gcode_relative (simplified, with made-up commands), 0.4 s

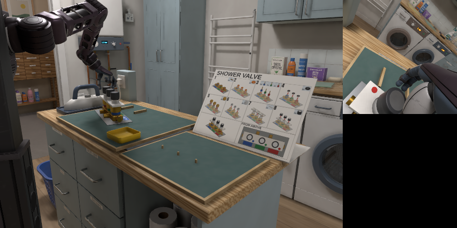R 530 -378 149, 0 0 -100, 17 -98 0, 53, tips 13 6 105, 20 71 105, 5 72 105, -8 34 51, -18 32 48. Base. Camera -848 -341 372, 93 -26 -27, -27 -96 0

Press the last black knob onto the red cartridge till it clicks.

G91 G1 X-22.2 Y0.2 Z50.7 A0.0 B0.0 C0.0 S69.6
M100 (thumb) 0.6 -8.5 0.3
M100 (index) 0.0 8.9 0.0
M100 (middle) 0.0 9.0 -0.3
M100 (ring) 0.1 0.7 4.1
